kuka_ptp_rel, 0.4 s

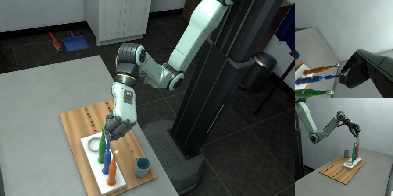R joints -15 20 119 30 -91 -62, 614 247 1143, 53 7 -84, 13 98 16, 0, tips 19 42 148, 22 68 150, 8 54 76, -13 51 68. Torso joints 749. Camera 815 651 1836, -41 -53 -74, -87 47 15

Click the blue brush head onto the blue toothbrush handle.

PTP_REL {A1 0.05, A2 -0.32, A3 0.09, A4 0.04, A5 0.19, A6 -0.14}
